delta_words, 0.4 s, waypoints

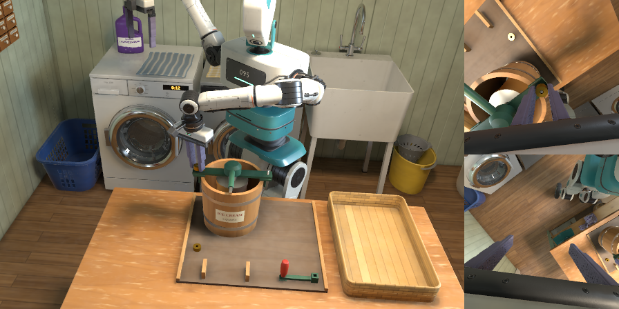R -330 608 1739, 0 100 0, 71 0 -70, 128. L -84 894 1296, 8 99 12, -84 0 54, 27. Base. Camera 1139, 2 55 84, 100 -4 0

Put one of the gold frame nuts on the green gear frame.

R right 0 L down 2 tipaway 0 open 22 B500500500
